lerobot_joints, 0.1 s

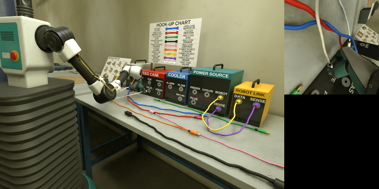R joints 21 27 95 32 -69 -86, 583 -404 51, 57 -51 -65, 39 86 -33, 3, tips 15 34 124, 16 60 125, 7 45 63, -10 43 56, -22 41 51. Torso joints 319. Base. Camera -579 -805 377, 91 32 -28, 34 -94 3
{"j1.pos": 21.3, "j2.pos": 26.7, "j3.pos": 95.2, "j4.pos": 32.3, "j5.pos": -68.6, "j6.pos": -86.2, "grip.pos": 3, "thumb_x.pos": 14.9, "thumb_y.pos": 33.9, "thumb_z.pos": 123.9, "index_x.pos": 15.6, "index_y.pos": 59.7, "index_z.pos": 125.1, "middle_x.pos": 6.9, "middle_y.pos": 44.7, "middle_z.pos": 62.7, "ring_x.pos": -10.0, "ring_y.pos": 43.0, "ring_z.pos": 55.8, "little_x.pos": -21.7, "little_y.pos": 41.4, "little_z.pos": 50.9, "t1.pos": 318.6, "forward.pos": 0.0, "left.pos": 0.0, "turn_left.pos": 0.0}

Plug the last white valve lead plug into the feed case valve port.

{"j1.pos": 22.1, "j2.pos": 26.1, "j3.pos": 94.0, "j4.pos": 31.7, "j5.pos": -68.5, "j6.pos": -87.3, "grip.pos": 0, "thumb_x.pos": 20.0, "thumb_y.pos": 67.7, "thumb_z.pos": 107.6, "index_x.pos": 22.7, "index_y.pos": 27.2, "index_z.pos": 108.0, "middle_x.pos": 6.9, "middle_y.pos": 44.7, "middle_z.pos": 62.6, "ring_x.pos": -10.2, "ring_y.pos": 43.3, "ring_z.pos": 55.5, "little_x.pos": -21.3, "little_y.pos": 41.4, "little_z.pos": 50.9, "t1.pos": 318.7, "forward.pos": 0.1, "left.pos": 0.0, "turn_left.pos": 0.0}
